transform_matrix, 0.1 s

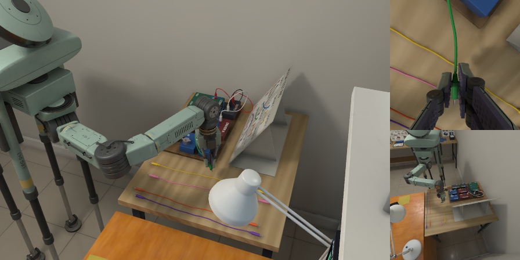R 715 253 81, 6 1 -100, 67 74 5, 9. Base. Camera 1243 -664 1059, -43 66 -61, 84 54 0
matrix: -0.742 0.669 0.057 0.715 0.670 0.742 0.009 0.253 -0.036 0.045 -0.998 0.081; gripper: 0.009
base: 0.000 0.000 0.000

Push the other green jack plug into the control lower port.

matrix: -0.568 0.811 0.140 0.691 0.821 0.570 0.024 0.290 -0.060 0.129 -0.990 0.126; gripper: 0.000
